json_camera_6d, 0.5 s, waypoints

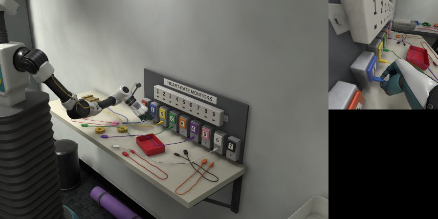R -90 52 2139, 42 65 63, 60 33 -73, 0, tips 11 41 122, 16 58 125, 7 45 63, -10 43 56, -22 42 51. Base. Camera 1829, 1 -91 -41
{"arm": {"position": [-0.090, 0.052, 2.139], "rotation": [0.681, -0.687, 0.252, 0.600, 0.327, -0.730], "gripper": 0.000, "thumb": [0.011, 0.041, 0.122], "index": [0.016, 0.058, 0.125], "middle": [0.007, 0.045, 0.063], "ring": [-0.010, 0.043, 0.056], "little": [-0.022, 0.042, 0.051]}, "base": [0.000, 0.000, 0.000]}

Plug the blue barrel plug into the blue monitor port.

{"arm": {"position": [-0.093, 0.053, 2.137], "rotation": [0.660, -0.698, 0.279, 0.634, 0.317, -0.705], "gripper": 0.000, "thumb": [0.018, 0.061, 0.113], "index": [0.021, 0.032, 0.113], "middle": [0.007, 0.045, 0.063], "ring": [-0.010, 0.043, 0.056], "little": [-0.022, 0.041, 0.052]}, "base": [0.000, 0.000, 0.000]}
